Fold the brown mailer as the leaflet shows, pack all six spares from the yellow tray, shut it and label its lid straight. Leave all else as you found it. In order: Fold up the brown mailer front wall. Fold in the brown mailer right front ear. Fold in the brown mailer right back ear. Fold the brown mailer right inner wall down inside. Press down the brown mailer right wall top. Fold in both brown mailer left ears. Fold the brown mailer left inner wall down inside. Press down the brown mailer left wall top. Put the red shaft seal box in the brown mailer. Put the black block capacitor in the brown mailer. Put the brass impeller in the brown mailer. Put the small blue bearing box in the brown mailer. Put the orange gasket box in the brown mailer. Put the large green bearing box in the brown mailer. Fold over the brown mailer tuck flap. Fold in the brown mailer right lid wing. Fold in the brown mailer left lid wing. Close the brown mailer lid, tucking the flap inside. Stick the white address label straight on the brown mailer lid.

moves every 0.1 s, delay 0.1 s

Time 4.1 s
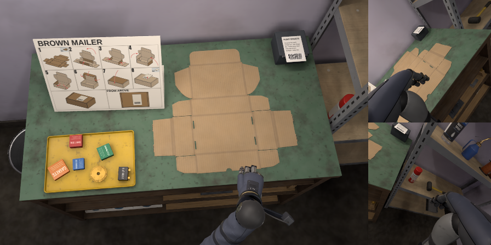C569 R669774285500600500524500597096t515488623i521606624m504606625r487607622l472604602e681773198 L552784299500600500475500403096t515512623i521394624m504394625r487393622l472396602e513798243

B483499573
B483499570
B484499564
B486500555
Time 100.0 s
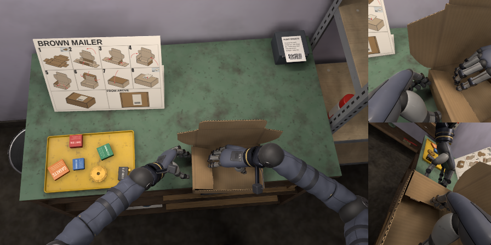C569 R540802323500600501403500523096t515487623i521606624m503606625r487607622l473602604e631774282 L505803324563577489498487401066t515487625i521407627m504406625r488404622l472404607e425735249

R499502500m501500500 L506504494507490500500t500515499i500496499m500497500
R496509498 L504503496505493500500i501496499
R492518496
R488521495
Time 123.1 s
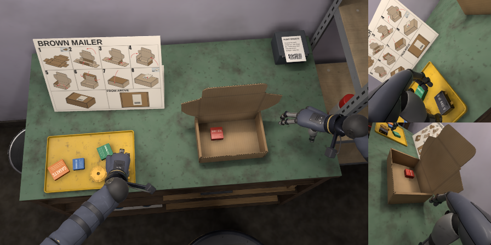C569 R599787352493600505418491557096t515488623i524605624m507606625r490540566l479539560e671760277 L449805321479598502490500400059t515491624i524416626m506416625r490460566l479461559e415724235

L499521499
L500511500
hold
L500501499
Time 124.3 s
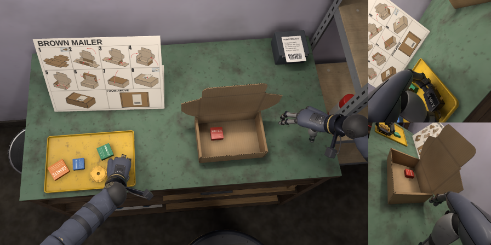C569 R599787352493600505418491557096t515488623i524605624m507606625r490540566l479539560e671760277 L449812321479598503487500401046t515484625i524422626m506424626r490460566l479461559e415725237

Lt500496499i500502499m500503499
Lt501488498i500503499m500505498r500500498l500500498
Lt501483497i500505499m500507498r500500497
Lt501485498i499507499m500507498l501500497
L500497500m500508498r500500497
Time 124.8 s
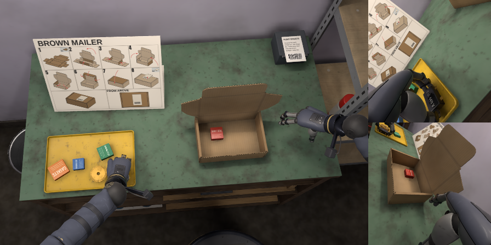C569 R599787352493600505418491557096t515488623i524605624m507606625r490540566l479539560e671760277 L449812321479598503487500401044t515482624i524422625m506425625r490460563l479461558e415725237

L500480500r500500497l501499498
L500464500l500500498
L500472499r500500497l500500498
L501489500
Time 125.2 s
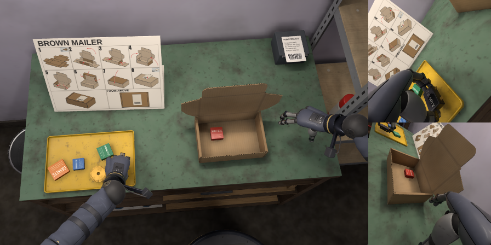C569 R599787352493600505418491557096t515488623i524605624m507606625r490540566l479539560e671760277 L448803321479598503487500401044t515483624i523423625m507425625r491460560l479460555e414724232

L500499501t500486498r500499497l500499498
hold
hold
Lr499499499l500499498
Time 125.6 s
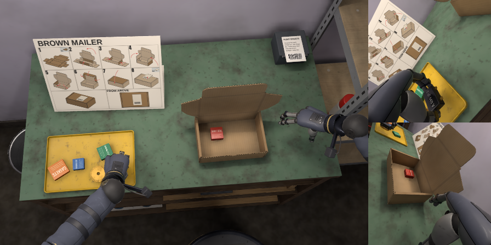C569 R599787352493600505418491557096t515488623i524605624m507606625r490540566l479539560e671760277 L449802321479598503487500401044t515483624i523423625m507425625r491459558l479459553e414724232

hold
L500499500
Lr500499499
hold
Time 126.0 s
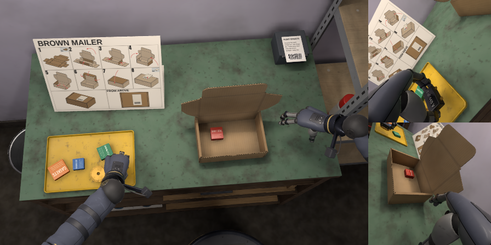C569 R599787352493600505418491557096t515488623i524605624m507606625r490540566l479539560e671760277 L449802321479598503487500401044t515483624i523423625m507425625r490458557l478459551e414724232

hold
L517479508500508500500
L535462517500517500500
Re501500500 L546468523500525500500e502491529
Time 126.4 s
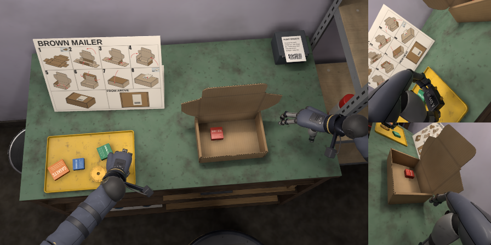C569 R599787352493600505418491557096t515488623i524605624m507606625r490540566l479539560e671760277 L456793324480598505475500403044t515483624i523423625m507425625r490458556l478458551e415723235

L549484525500530500500e505488538
L550494527500533500500
L551499526500535500500
L552500527500536499500
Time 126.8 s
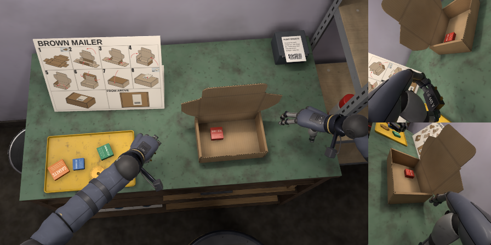C569 R599787352493600505418491557096t515488623i524605624m507606625r490540566l479539560e671760277 L478789336484598514433499426044t515483624i523423625m507425625r490458556l478458551e418718254

L552500527500535499500
L555500525501531499500
L559500522501526499500e530501550
L563501518500519500500e536499550
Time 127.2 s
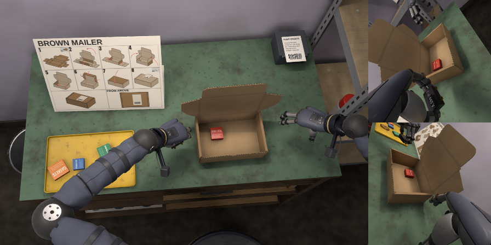C569 R599787352493600505418491557096t515488623i524605624m507606625r490540566l479539560e671760277 L502789347493598519407500464044t515483624i523423625m507425625r490458556l478458551e430717277

L567501516500514500500e541499548
L569501514500511500500
L569501514501510499500
L567501515501510499500e549507535
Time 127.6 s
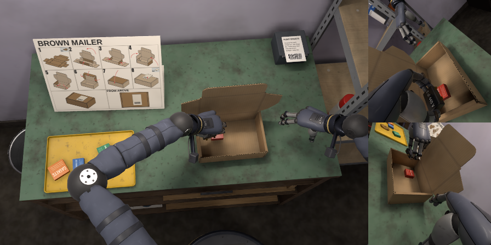C569 R599787352493600505418491557096t515488623i524605624m507606625r490540566l479539560e671761277 L532790353496598520402500482044t515483624i523423625m507425625r490458556l478458551e449718297

L563504515501509500500e550509530
L548514516501506500500e544515523
L531527515
L514540510
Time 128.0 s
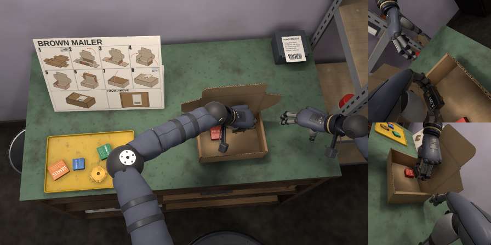C569 R600787352493600505418491557096t515488623i524605624m507606625r490540566l479539560e671761277 L554796360498598521400499492044t515483624i523423625m507425625r490458556l478458551e468725307

L502546504
L497537501
L498523500t501489499i500505500m499506499r500499500
L500510500t500496500i500502500m500502500e501503499
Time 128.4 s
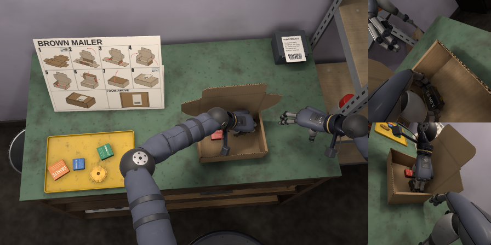C569 R599787352493600505418491557096t515488623i524605624m507606625r490540566l479539560e671761278 L554811361498598521400500492044t515483624i523423625m506425625r490458556l478458551e472735307

Lt500501500i500499500m500499500r500501500
L499500500t500502500i500498500m500498500r500501500
Lt500503500i500496500m500497500
Lt500503500m500497500
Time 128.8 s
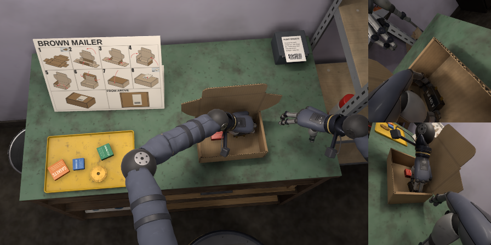C569 R599787352493600505418491557096t515488623i524605624m507606625r490540566l479539560e671760277 L554812361498598521400500491048t515485625i524421625m506423625r490458556l478458551e472735308

Li500497500
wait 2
Li500501500m500498500r500502502l501502502
Lr500502503l501502503
Lm500499500r500501502
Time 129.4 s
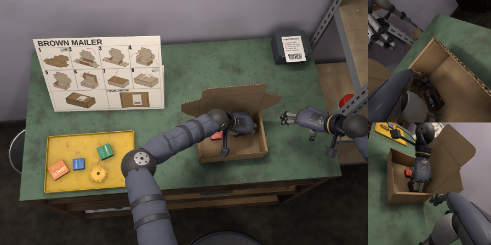C569 R599787352493600505418491557096t515488623i524605624m507606625r490540566l479539560e671760277 L554812361498598521400500491054t515487625i524418625m506419625r490459557l479460552e472735308

Lr500500502l500501502
L500497500r500500505l500499504
L500481500l500500504
L500465499t500504500i500496500m500496500r500500504l500500503
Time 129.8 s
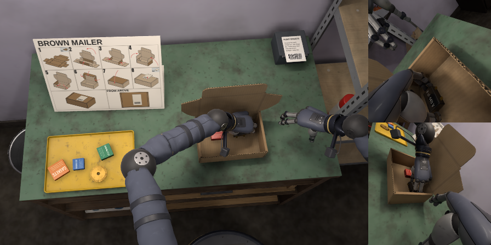C569 R599787352493600505418491557096t515488623i524605624m507606625r490540566l479539560e671760277 L554811361498598521400500491054t515488625i524419625m506419625r490460562l479460556e471733308

L498458497t500509500i500491500m500491500l500501502e490473499
L495461493m500492500r500500502l500500502e489472498
L489468484
L478476476499498500500
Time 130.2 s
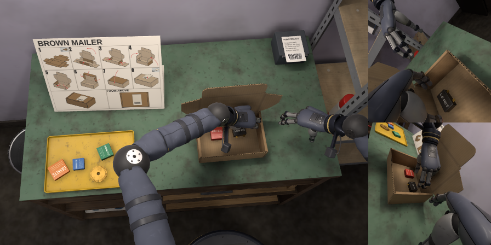C569 R599787352493600505418491557096t515488623i524605624m507606625r490540566l479539560e671760277 L553794359498598522400500491070t515495625i524411625m506411625r490460565l478461559e465721306

L457487479499491499500
L439495486499484498500e451484470
L430500489498480497500e449487463
L429500490498479497500e452491459
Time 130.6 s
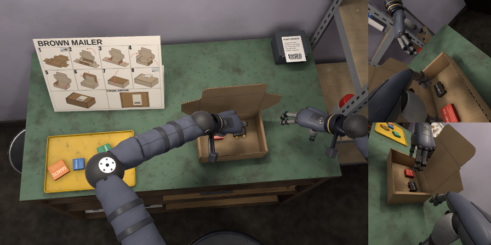C569 R599787352493600505418491557096t515488623i524605624m507606625r490540566l479539560e671760277 L532789351497598520403502475071t515497625i524410625m506410625r490460566l478461559e445714294

L430501490498479498500e456495456
L431500490498479498500e460498453
L428500489498476498500
L426501488498473498500
